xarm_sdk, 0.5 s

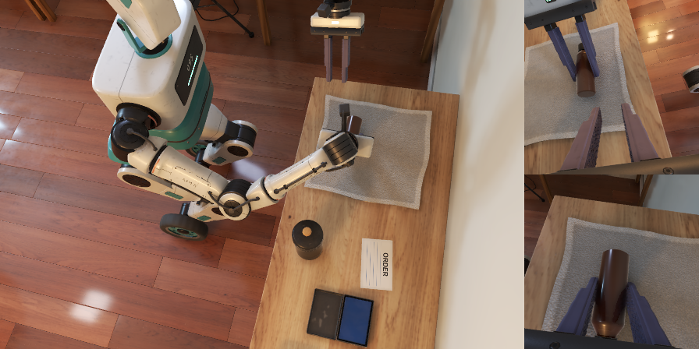R 587 -69 38, 4 59 -81, 100 -7 0, 41. L 530 62 124, 7 -55 -83, -99 8 -14, 30. Base. Camera 628 -718 1207, -20 39 -90, 97 20 -13
right.set_servo_cartesian([587.5, -68.9, 37.8, 179.8, -35.9, 86.0])
right.set_gripper_position(271)
left.set_servo_cartesian([530.3, 62.3, 123.5, -170.6, -32.5, -99.5])
left.set_gripper_position(199)
base.move(0.0, 0.0, 0.0)

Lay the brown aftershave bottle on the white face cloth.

right.set_servo_cartesian([587.2, -69.5, 22.3, 179.7, -35.9, 86.1])
right.set_gripper_position(384)
left.set_servo_cartesian([530.0, 62.4, 123.7, -170.6, -32.5, -99.4])
